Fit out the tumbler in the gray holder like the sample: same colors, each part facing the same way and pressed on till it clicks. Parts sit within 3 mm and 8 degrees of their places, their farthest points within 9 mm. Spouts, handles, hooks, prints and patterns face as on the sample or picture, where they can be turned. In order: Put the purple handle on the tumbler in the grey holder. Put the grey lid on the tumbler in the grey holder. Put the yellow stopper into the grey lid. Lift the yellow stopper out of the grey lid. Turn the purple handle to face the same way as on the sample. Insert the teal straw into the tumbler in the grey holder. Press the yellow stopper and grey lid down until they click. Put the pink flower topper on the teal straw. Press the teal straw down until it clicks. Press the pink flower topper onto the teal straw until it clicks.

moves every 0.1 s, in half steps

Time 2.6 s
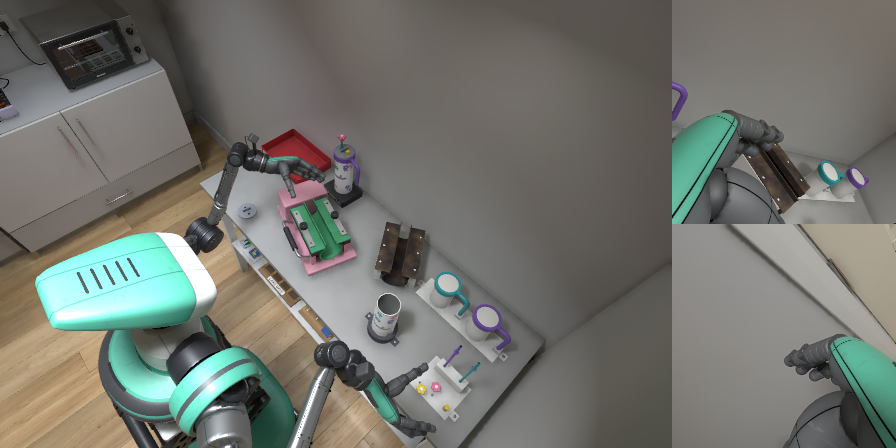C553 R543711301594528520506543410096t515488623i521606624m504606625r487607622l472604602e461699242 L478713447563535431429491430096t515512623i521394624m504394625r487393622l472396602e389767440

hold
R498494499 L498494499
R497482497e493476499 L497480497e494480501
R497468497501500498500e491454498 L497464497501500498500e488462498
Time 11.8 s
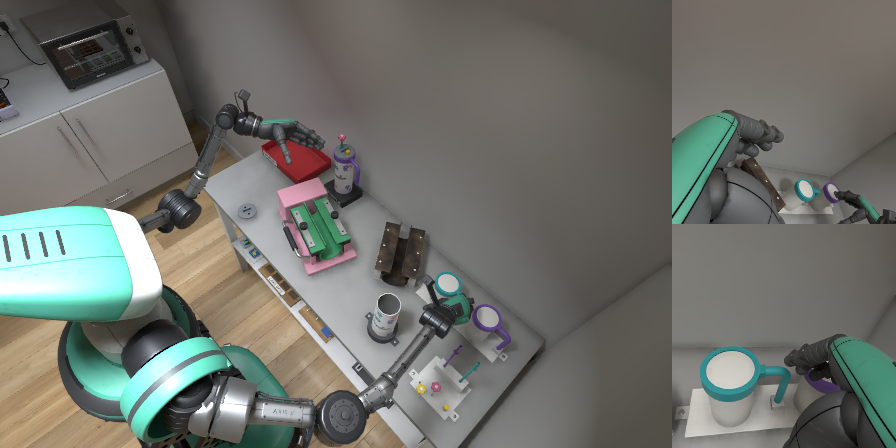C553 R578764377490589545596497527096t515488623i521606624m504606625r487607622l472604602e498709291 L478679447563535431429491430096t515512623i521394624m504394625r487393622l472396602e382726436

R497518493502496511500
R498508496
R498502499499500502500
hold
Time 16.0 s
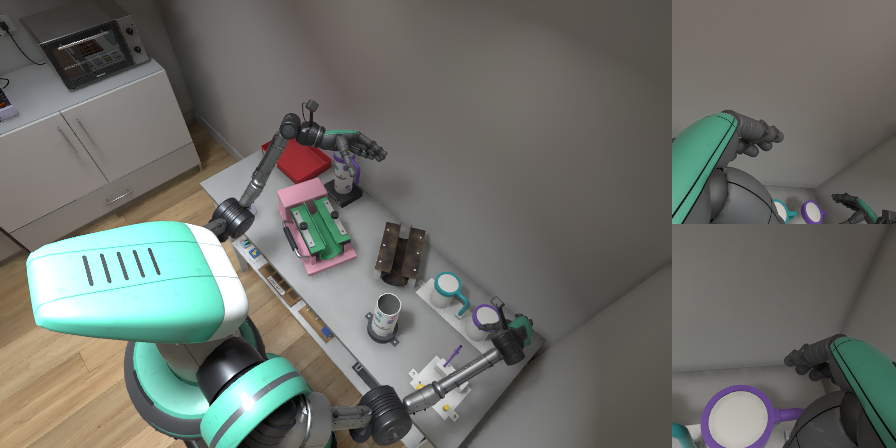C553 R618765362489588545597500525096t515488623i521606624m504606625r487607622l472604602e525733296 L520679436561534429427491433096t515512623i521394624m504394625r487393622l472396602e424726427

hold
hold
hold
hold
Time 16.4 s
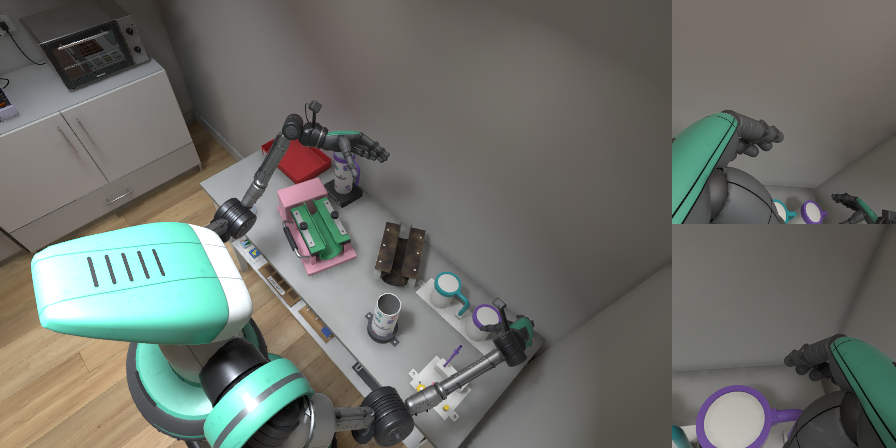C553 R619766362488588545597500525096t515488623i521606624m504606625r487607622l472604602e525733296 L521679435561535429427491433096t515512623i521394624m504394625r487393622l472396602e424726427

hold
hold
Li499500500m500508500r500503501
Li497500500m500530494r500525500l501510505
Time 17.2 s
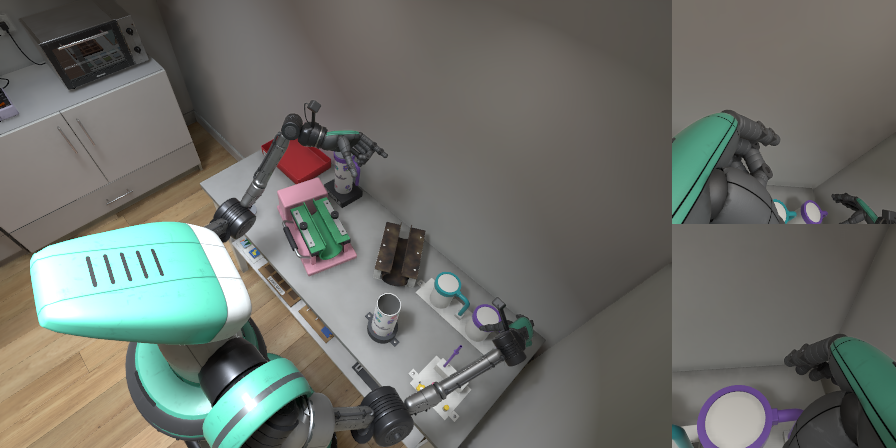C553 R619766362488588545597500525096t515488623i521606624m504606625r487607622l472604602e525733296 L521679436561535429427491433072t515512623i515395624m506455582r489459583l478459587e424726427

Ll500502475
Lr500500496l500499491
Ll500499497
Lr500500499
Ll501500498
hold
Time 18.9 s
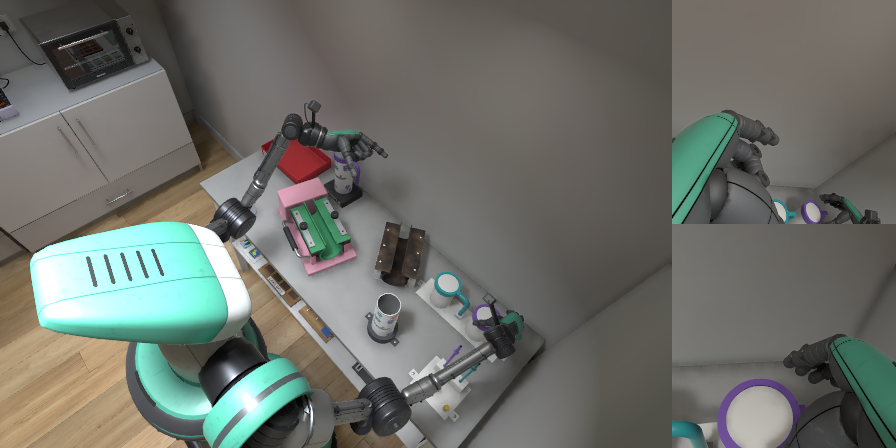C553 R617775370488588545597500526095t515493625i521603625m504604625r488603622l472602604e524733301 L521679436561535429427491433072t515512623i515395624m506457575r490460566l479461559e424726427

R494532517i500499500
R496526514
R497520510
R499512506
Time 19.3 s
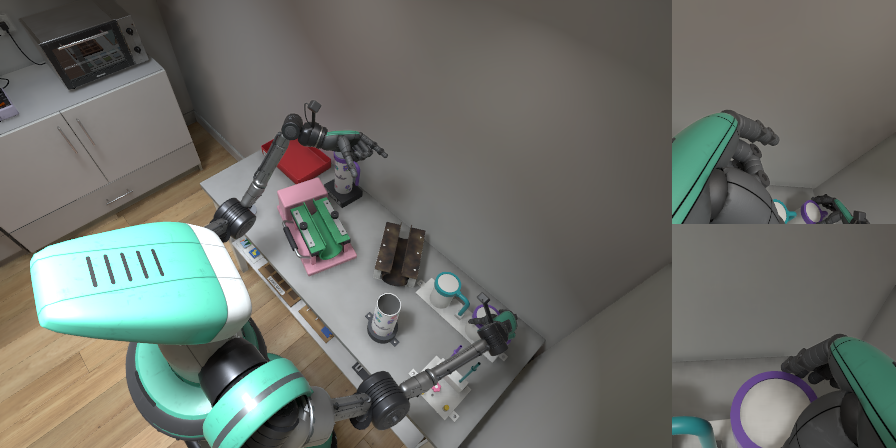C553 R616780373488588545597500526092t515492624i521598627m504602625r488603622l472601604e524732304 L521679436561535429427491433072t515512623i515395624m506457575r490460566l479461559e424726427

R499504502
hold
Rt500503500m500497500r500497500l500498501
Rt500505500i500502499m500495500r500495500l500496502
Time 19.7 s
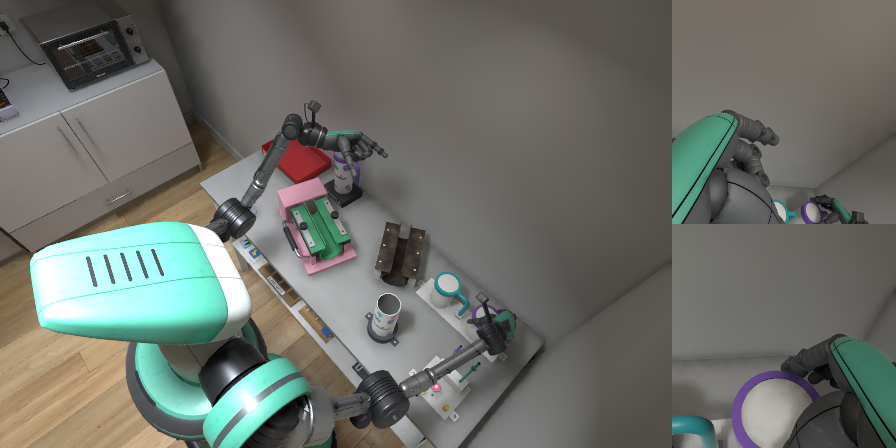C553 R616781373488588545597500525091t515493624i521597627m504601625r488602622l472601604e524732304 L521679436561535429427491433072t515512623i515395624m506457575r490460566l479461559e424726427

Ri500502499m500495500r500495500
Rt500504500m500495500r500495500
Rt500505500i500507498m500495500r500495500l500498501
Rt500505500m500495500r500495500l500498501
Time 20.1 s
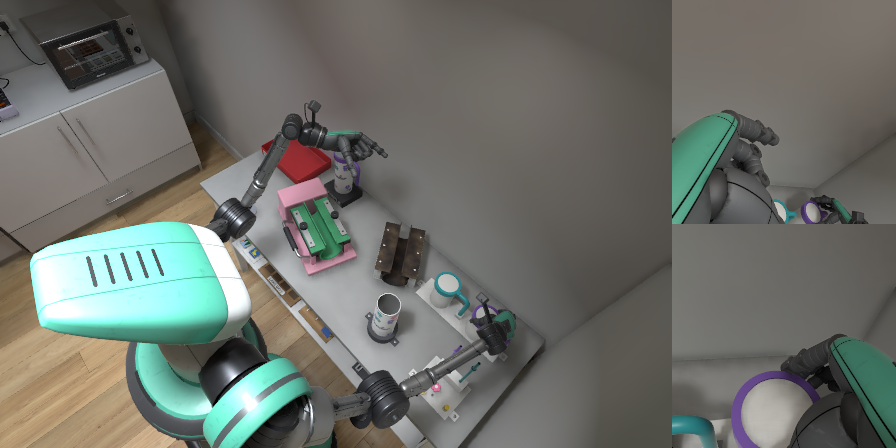C553 R616781373488588545597500525082t515499624i521599626m504594625r488594622l472597606e524732304 L521679436561535429427491433072t515512623i515395624m506457575r490460566l479461559e424726427

Rt500501500m500499500r500499500l500498501
Rt500513501i500497501m500496500
Rt501528500i500488503m500492500
Rt502539496i500482503m500488499
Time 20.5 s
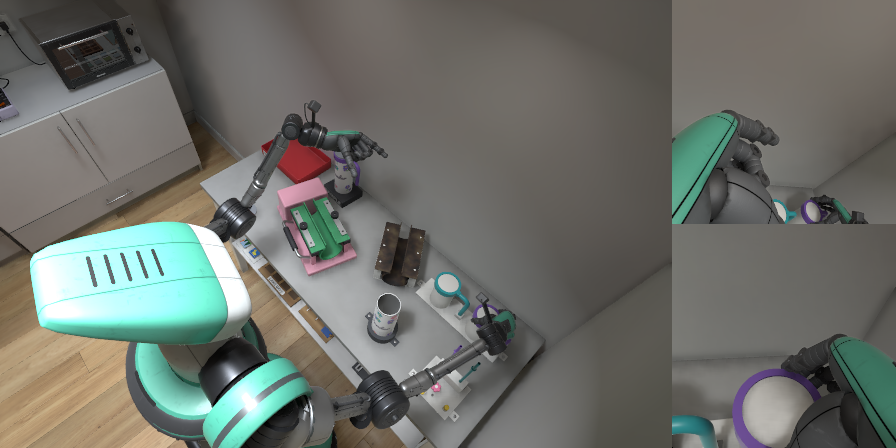C553 R616781373488588545597500525077t516505625i521598627m504596625r488594622l472595607e524732304 L521679436561535429427491433072t515512623i515395624m506457575r490460566l479461559e424726427

Rt501535496i499484502m500485499
Ri499483502m501483498r500499500l500499500
Rm501483499
hold
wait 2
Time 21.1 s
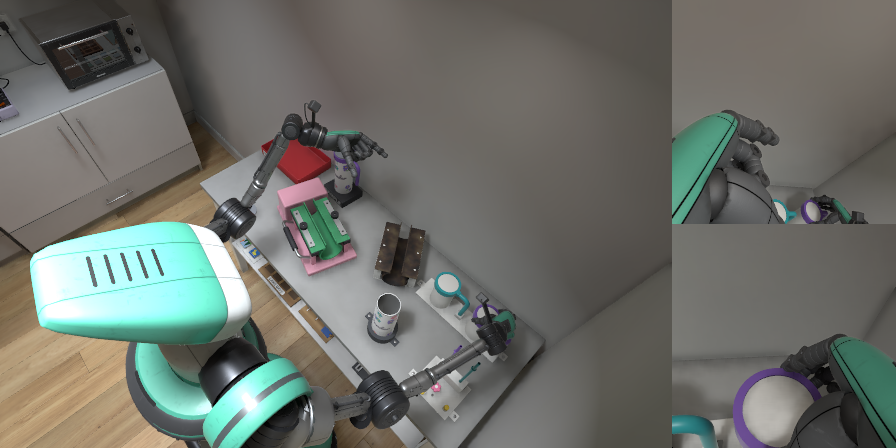C553 R616781373488588545597500526076t516506625i521597627m504596625r488593622l472594607e524732304 L521679436561535429427491433072t515512623i515395624m506457575r490460566l479461559e424726427

R500492500 L493504503
R500480500 L486512508502498501500
R500464500 L472526516502498504500
R500450500 L458536524504496505500
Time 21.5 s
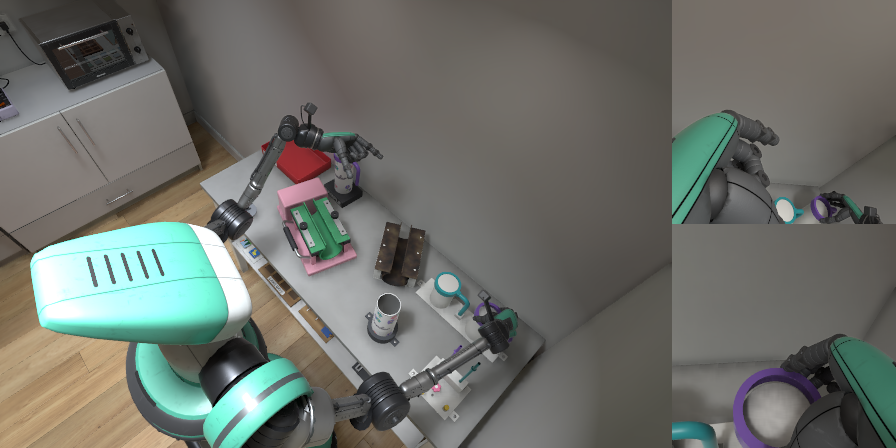C553 R616776373488588545597500525076t516506625i521597627m504596625r488593622l472594607e524733303 L517683438561537430428490432072t515512623i515395624m506457575r490460566l479461559e421728427

R497436501 L443550533506496506500
R487430502t499533495 L432560539508496507500
R455442501501498503500 L426566542508496507500
R422462502500498507500 L424568541508494507500
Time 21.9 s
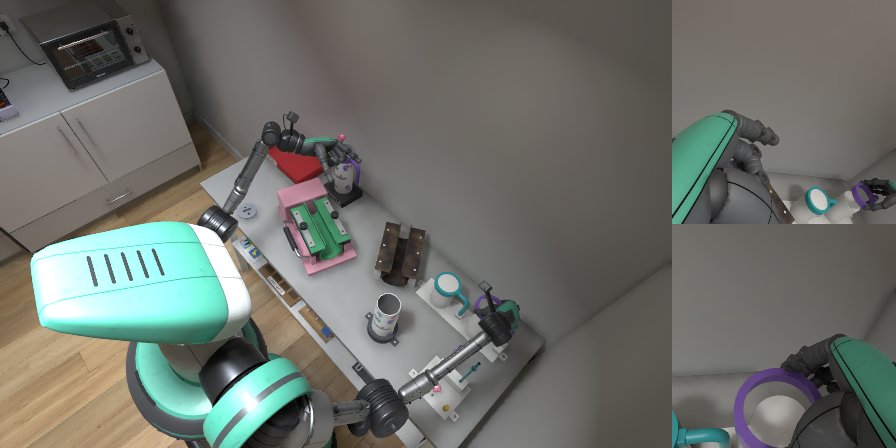C553 R610764373487588545597501526076t515506625i521597627m504596625r488593622l472594607e523735300 L503696446562543434431491428072t515512623i515395624m506457575r490460566l479461559e409735427

R401478501500500507500 L424568541508494507500
R396484503500500507500 L426568542507494509500
R395484504501498510500 L425568543508496510500
R396478505501498510500 L425568543509496508500
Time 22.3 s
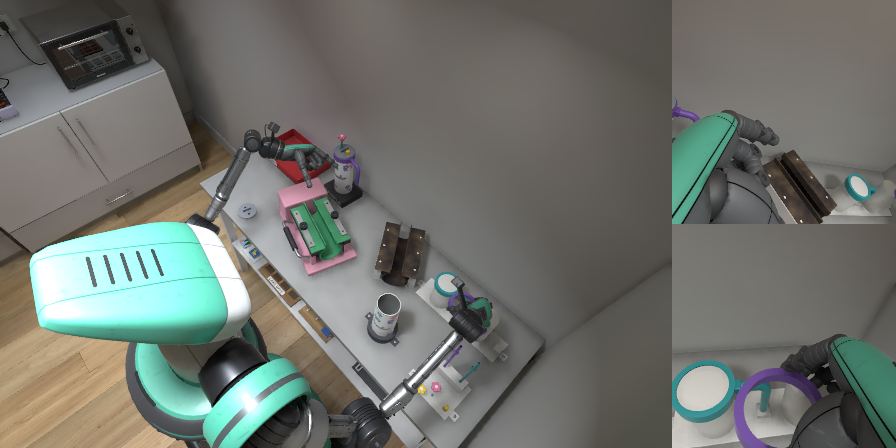C553 R591760374483587546597505525076t514506625i521597627m504596625r488593622l472594607e514746292 L489709454563549439434491425072t515512623i515395624m506457575r490460566l479461559e395741424

R398472506499498509500 L425570543508494507500
R398472506500498507500 L426570542507494509500
R398472506500500507500 L426568542508494510500
R396476505500500507500 L425568543508494510500
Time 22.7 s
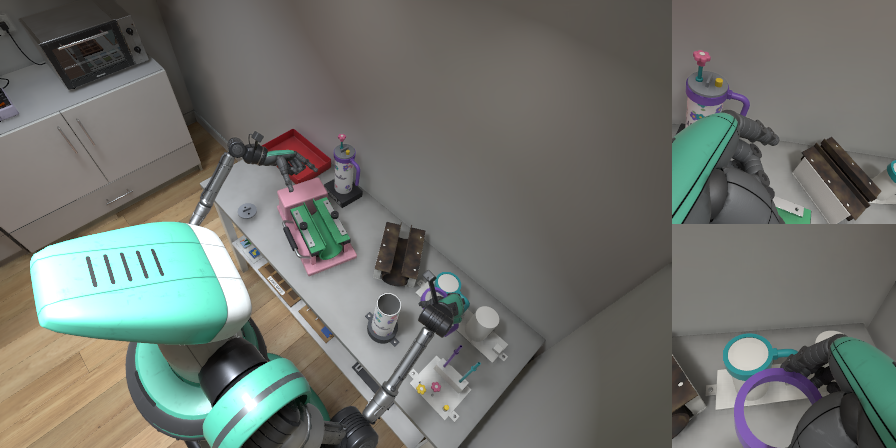C553 R567754375479586546596510525076t514506625i521597627m504596625r488593622l472594607e507752289 L471726465562556445439492422072t515512623i515395624m506457575r490460566l479461559e382745419

R398482506500498507500 L427568544508494507500
R404488508t502533496 L427568544508494507500
R418494509 L426570542507494509500
R433498506 L426570542508494510500
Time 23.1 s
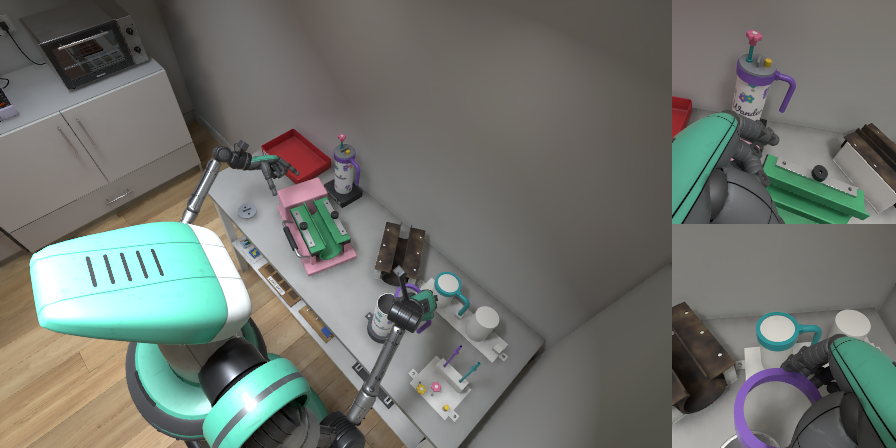C553 R548752376477586546596512526076t515505625i521597627m504596625r488593622l472594607e500756287 L456741474562562451443493418072t515512623i515395624m506457575r490460566l479461559e374747414

R453502504 L426568542508494510500
R473502502499500502500 L427568544509494508500
R487500502 L427568544508494507500
L428570543507494509500
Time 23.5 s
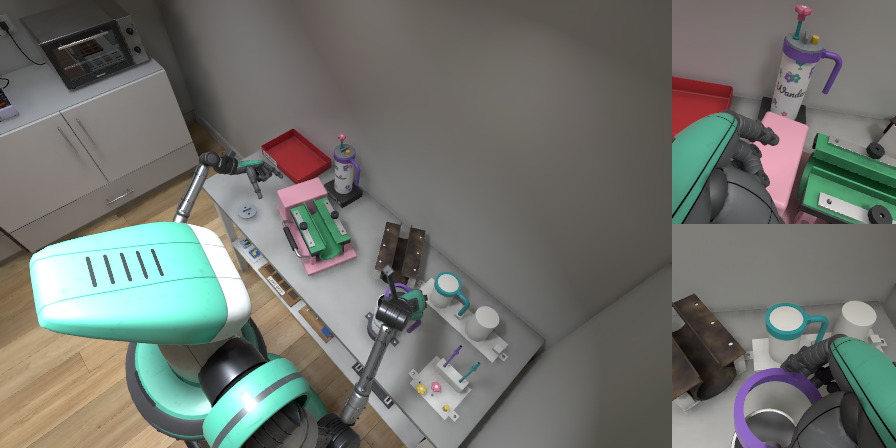C553 R543752376476586546596513525076t515505625i521597627m504596625r488593622l472594607e497757286 L440756484560567457446494416072t515512623i515395624m506457575r490460566l479461559e368748410

L426570542508494510500
R500500500 L425568543509494508500
R500500500 L425568543508494507500
L428568543507494509500
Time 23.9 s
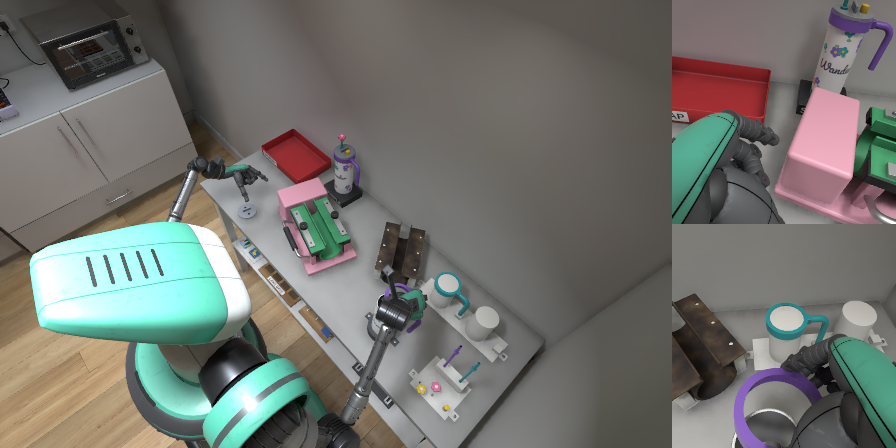C553 R543752376476586546596513526076t515505625i521597627m504596625r488593622l472594607e497757287 L425771493558573464450496413072t515512623i515395624m506457575r490460566l479461559e366747409

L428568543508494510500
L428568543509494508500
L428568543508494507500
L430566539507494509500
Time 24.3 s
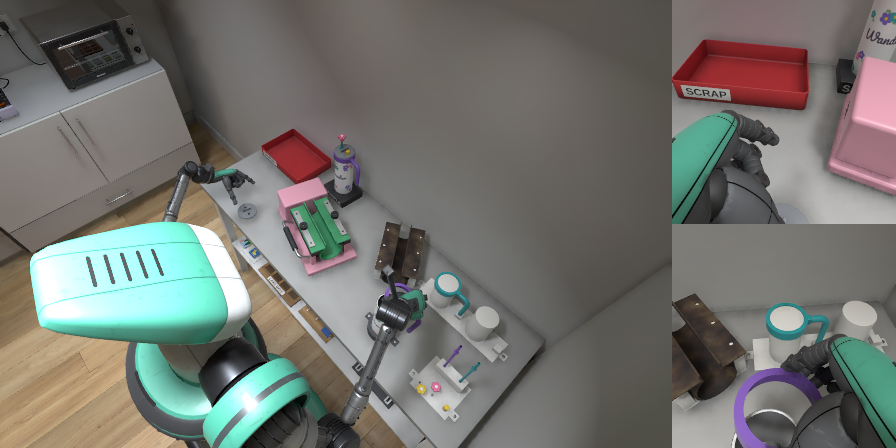C553 R543752376476586546596513526076t515505625i521597627m504596625r488593622l472594607e497757287 L409785502556577470454498411072t515512623i515395624m506457575r490460566l479461559e366745413

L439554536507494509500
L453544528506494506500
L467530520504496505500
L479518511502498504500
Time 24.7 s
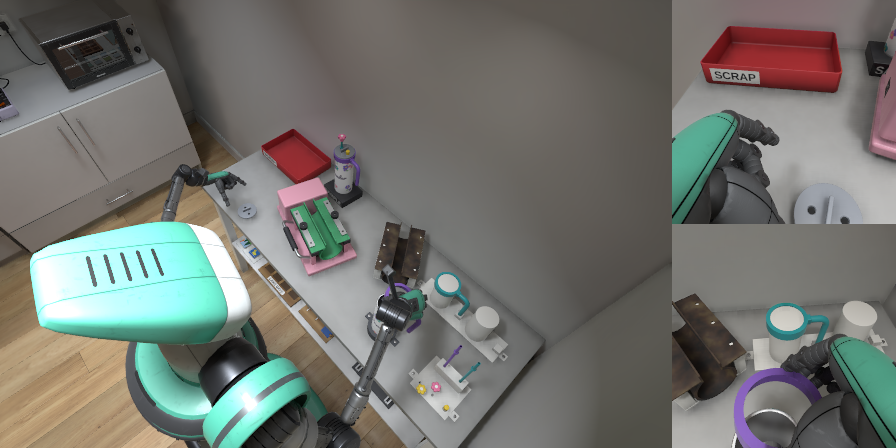C553 R543752377476586546596513526076t515505625i521597627m504596625r488593622l472594607e497757287 L400794508554580474457500410072t515512623i515395624m506457575r490460566l479461559e367741418

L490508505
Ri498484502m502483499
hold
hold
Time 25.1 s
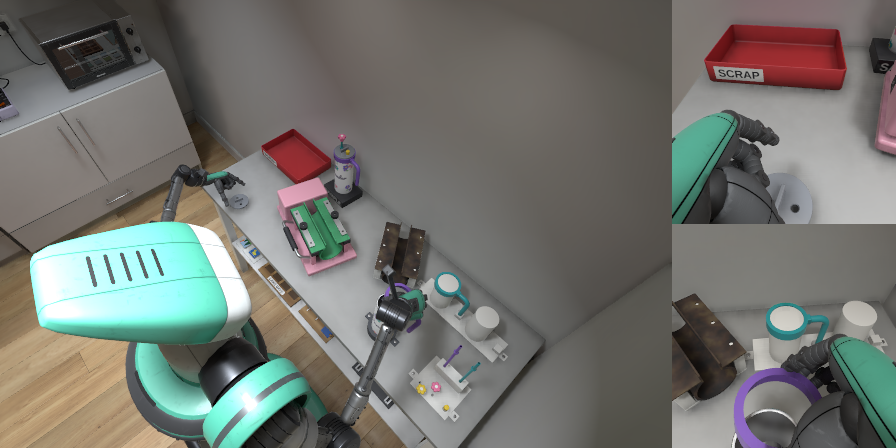C553 R543752377476586546596513526076t515505625i521597627m504596625r488593622l472594607e497757287 L399795508553581474457500410072t515512623i515395624m506457575r490460566l479461559e367740418

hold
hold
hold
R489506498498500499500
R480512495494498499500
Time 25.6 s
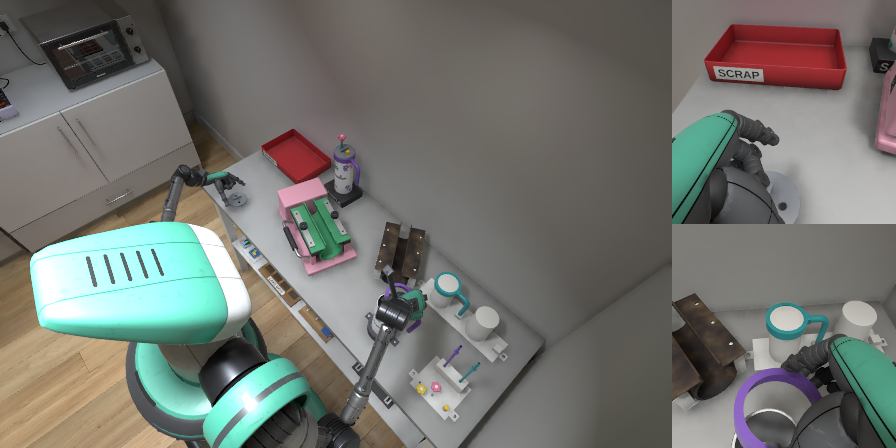C553 R543753376476586546596513526076t515505625i521597627m504596625r488593622l472594607e497757286 L399795508553581474457500410072t515512623i515395624m506457575r490460566l479461559e367741418

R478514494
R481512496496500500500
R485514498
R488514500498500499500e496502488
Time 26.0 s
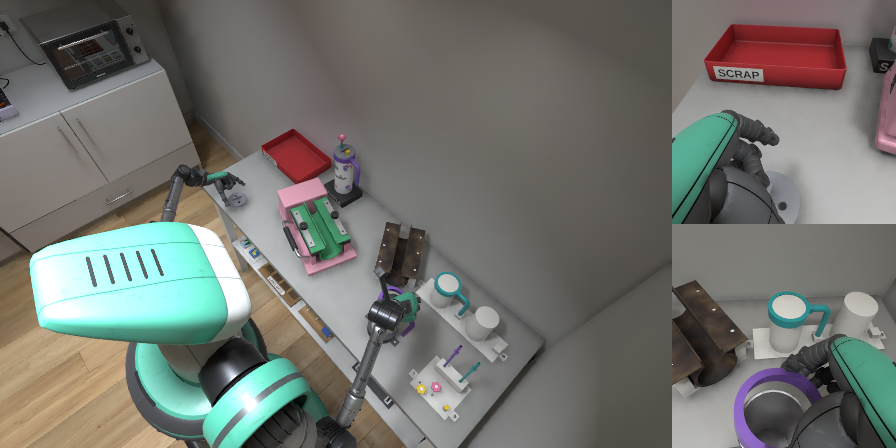C553 R539756375476587543596514526076t515505625i521597627m504596625r488593622l472594607e495758285 L399795508553581474457500410072t515512623i515395624m506457575r490460566l479461559e367741418

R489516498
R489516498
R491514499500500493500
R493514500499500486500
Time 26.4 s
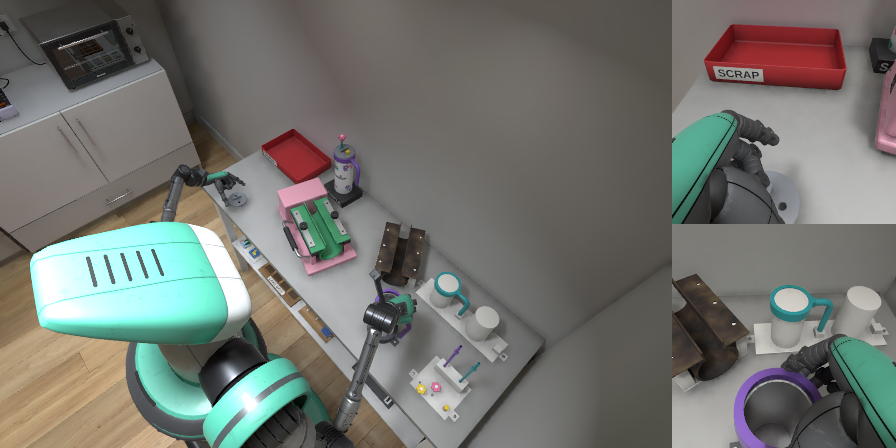C553 R537759375478588542596512526076t515505625i521597627m504596625r488593622l472594607e493759282 L399795508553581474457500410072t515512623i515395624m506457575r490460566l479461559e367741418

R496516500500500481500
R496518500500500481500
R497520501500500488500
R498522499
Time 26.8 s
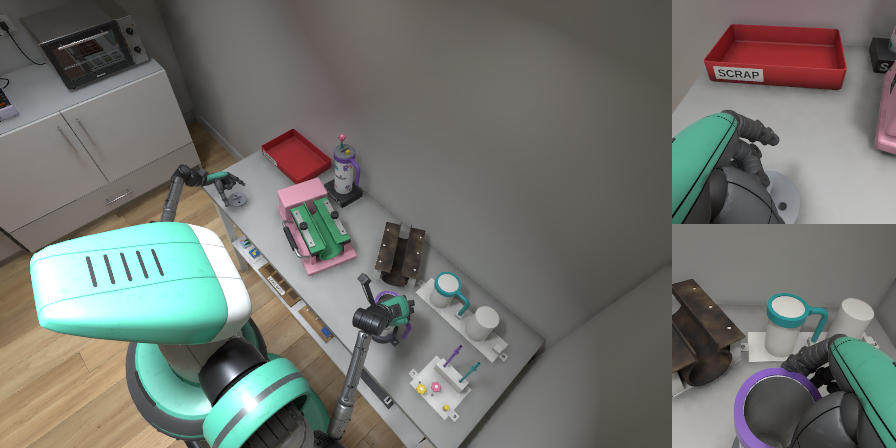C553 R536763376489590542597500525076t515505625i521597627m504596625r488593622l472594607e490759278 L399795508553581474457500410072t515512623i515395624m506457575r490460566l479461559e367741418

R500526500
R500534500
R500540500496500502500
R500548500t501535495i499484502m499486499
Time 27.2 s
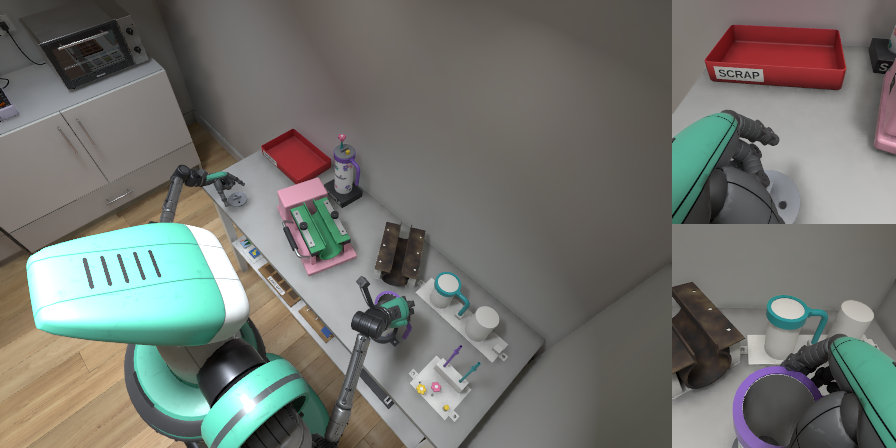C553 R536764375491589544597498526076t517506625i522598627m506596625r488593622l472594607e489759276 L399794508553581475457500410072t515512623i515395624m506457575r490460566l479461559e367740418

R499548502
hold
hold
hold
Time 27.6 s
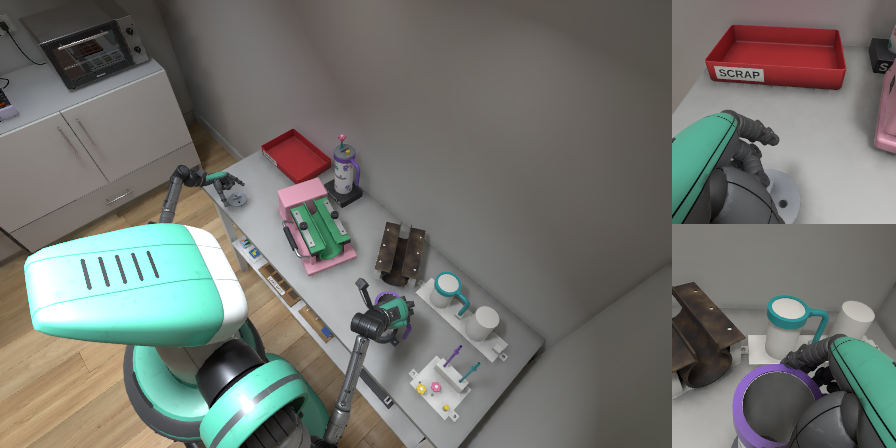C553 R536764375491589544596497526076t519507625i523599626m506598624r488593622l472594607e489759275 L399795508553581475457500410072t515512623i515395624m506457575r490460566l479461559e367740418

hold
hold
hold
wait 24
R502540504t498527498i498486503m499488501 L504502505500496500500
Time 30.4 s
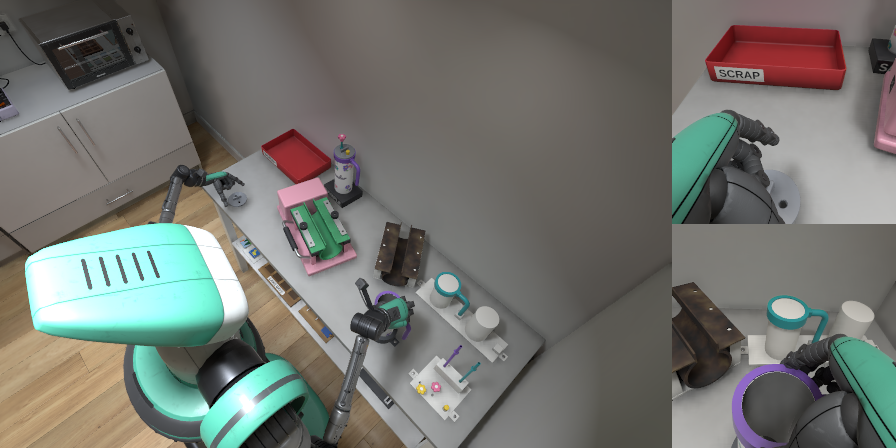C553 R536764375491589544596497526076t520507625i523599626m505597624r488593622l472594607e489760275 L399794508553581475457500410072t515512623i515395624m506457575r490460566l479461559e367741418

R502534504t499510500i499495501m500495500 L501502505500490500500
R502524504t500499500i500499500m500501500 L497504505499482502500
R500514504t500499500i500501500r500502500l500502500 L494502506499474502500
R500506504t500499500i499501500m500502500r500503500l500503499 L491502506500466500500
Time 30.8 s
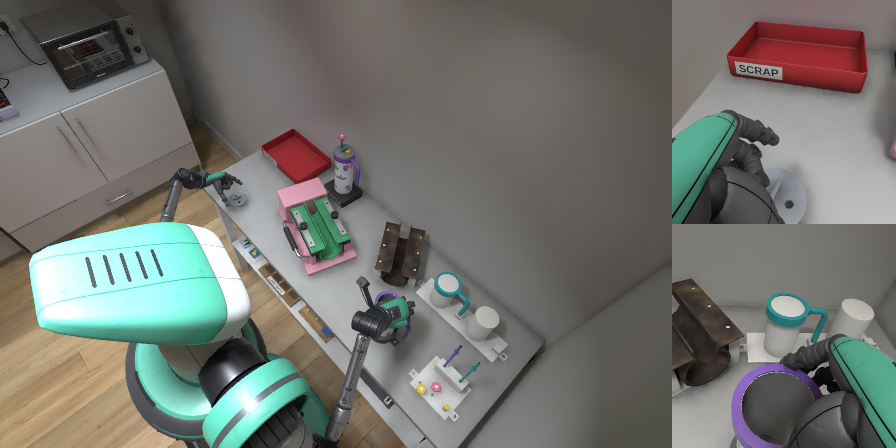C553 R536765375490590543597499526081t521503625i524601626m505598624r488594622l472596607e489760276 L398795509556581483471499404072t515512623i515395624m506457575r490460566l479461559e365744414

R499500502i499502499m500503500r500504500l501501500 L487502506502464501500
Rt499496500i499503499m500505500r500505500l500504498 L485502502502462501500
R500498500t497486499i498504499m499507501r500508500l500508496 L485500502500462500500
R500490500t496488499m499504501r500506500l500506497 L486502503501466498500
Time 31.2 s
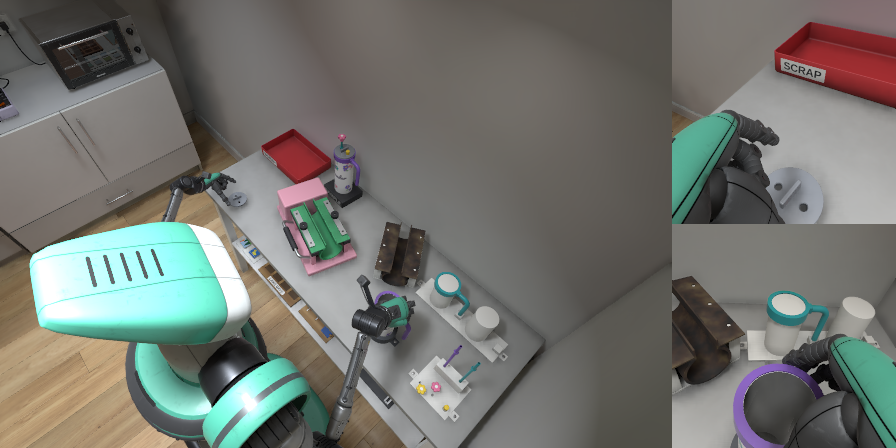C553 R536764375489590542597500526096t519494625i522605625m505605625r488602622l472601604e489760277 L395795511558581499498500400072t515512623i515395624m506457575r490460566l479461559e363749404

R500480500t496495500m499498501r500501500l500502499 L488502504501470498500
R501466498t498496499m499501500r500504500l500502499 L492502502500478500500
R502452497i500502499 L495500501500486500500
R502444492t499497499m500503500 L497500501500492500500
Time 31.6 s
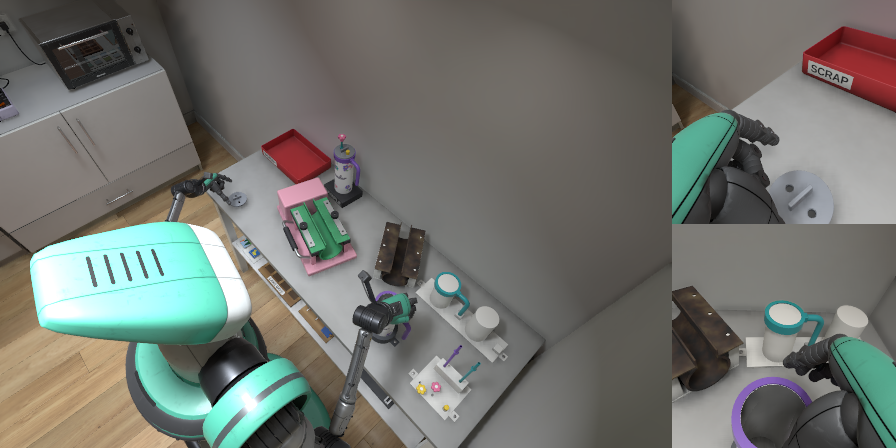C553 R536756375489590542597500526096t516489623i521603625m504606625r487606622l472604602e492759280 L393795512558581507512500401072t515512623i515395624m506457575r490460566l479461559e363751400

R503444488
R504458489
R502474492
R501488498e510496499
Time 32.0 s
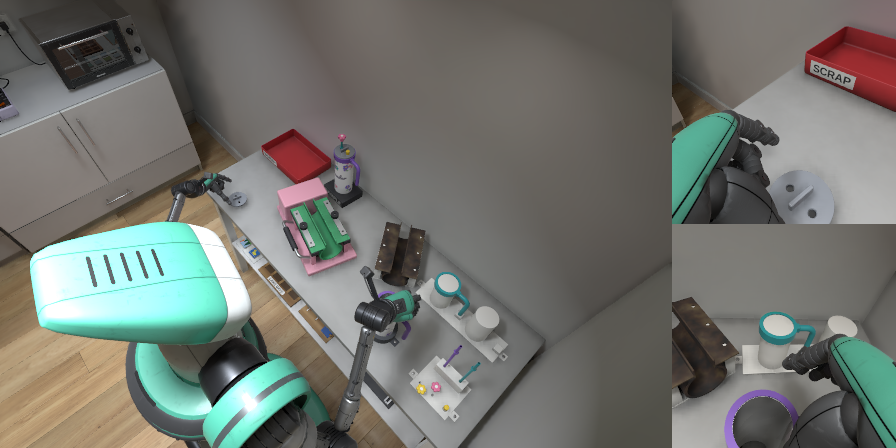C553 R537748373489590542597500526096t515488623i521602626m504607625r487607622l472604602e495758282 L393795512558581508513500401072t515512623i515395624m506457575r490460566l479461559e364752400

R500496500
hold
hold
hold
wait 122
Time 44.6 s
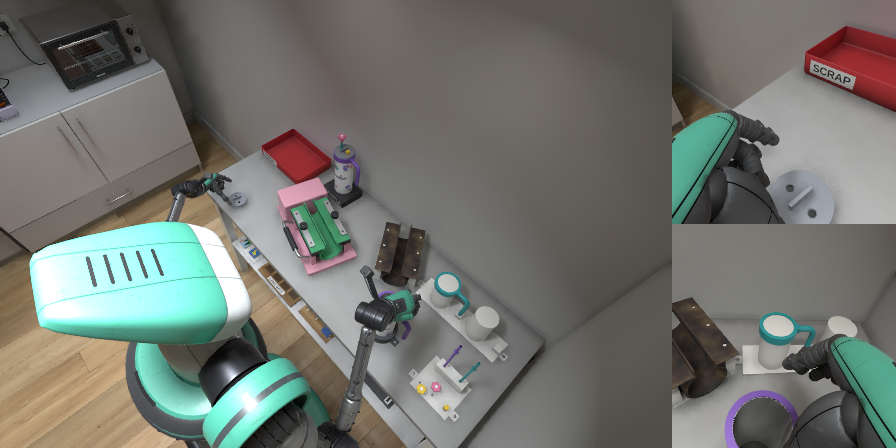C553 R537748373489590542597500526096t515488623i521602626m504607625r487607622l472604602e496757282 L393795512558581508513500401072t515512623i515395624m506457575r490460566l479461559e364752400

L501506503500504500500t500498500i500504501
L500512504500508500500i500506502
L499522509500516500500t500492502i500509503m500500498r500500499l500500499
L499534513500522500500t500495501i500504501m500500499r499500500l500500501
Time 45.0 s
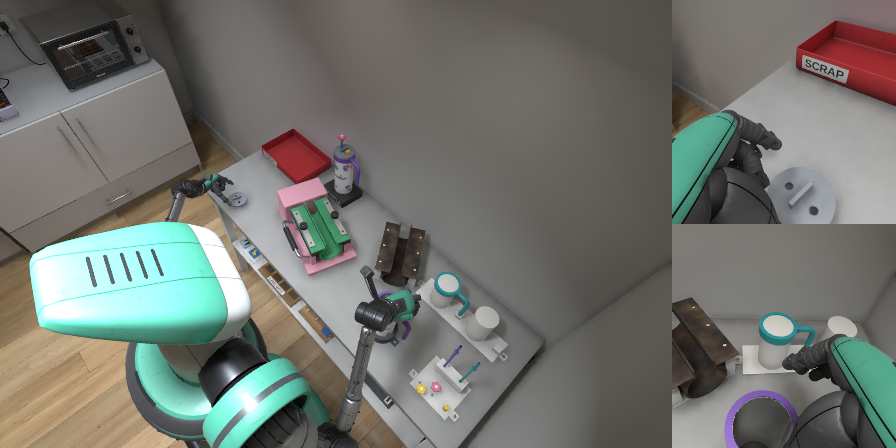C553 R537748373489590542597500526096t515488623i521602626m504607625r487607622l472604602e496757282 L393798512559581504507500400066t515509624i515400626m506457574r490460566l479461559e364750403

L500540516500526500500i500501500r500500501
L503542514500524500500i500498499m500500501r500500501l500500501
L510538506500516500500
L516534500500508500500
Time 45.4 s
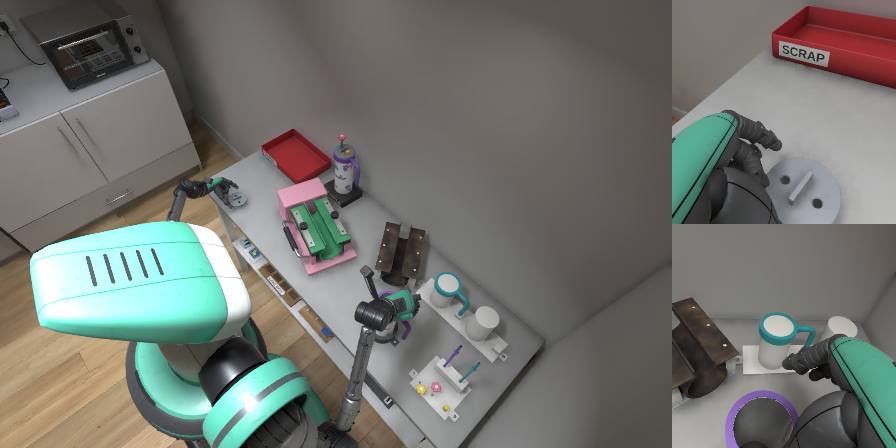C553 R537748373489590542597500526096t515488623i521602626m504607625r487607622l472604602e496757282 L394807515559581494490500401061t515505624i515401625m506457574r490460566l479461560e369746413

L517528499
L513520498
L507510500501500503500
hold
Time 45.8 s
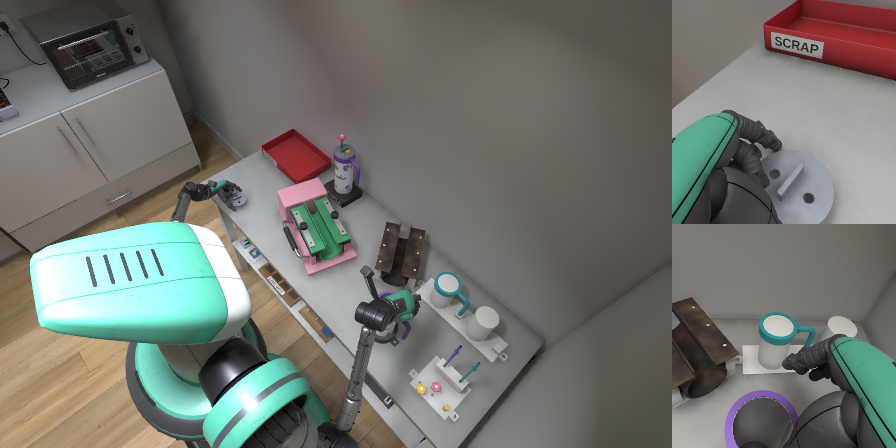C553 R537748373489590542597500526096t515488623i521602626m504607625r487607622l472604602e496757282 L397811514558581494489500401061t515505624i515401625m506457574r490460566l479461560e372745415

hold
Lt500497500i500503500
Lt500495500i500505500
Lt500495500i500505500
Lt500495500i500505500
Lt500495500i500505500
Lt500495500i500505500
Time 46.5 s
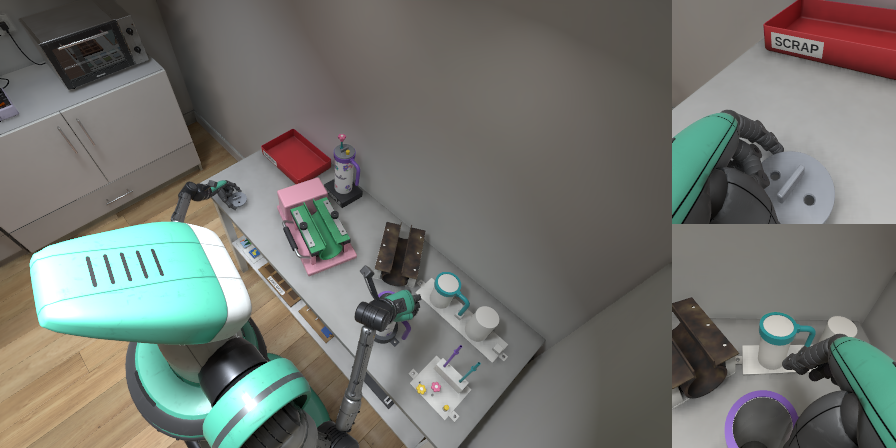C553 R537748373489590542597500526096t515488623i521602626m504607625r487607622l472604602e496757282 L397811515558581494489500401050t515498624i515409625m506457574r490460566l479461560e371745415

Lt500499500i500501500
Lt500495501i500505501m500500499r500500499l500500499
Lt500490501i500510501m500500497r500500497l500500497
Lt500487500i500513500l501500497
Lm500500497r500500497
Lm500500497r500500497l501499497
Lm500500497r500500497
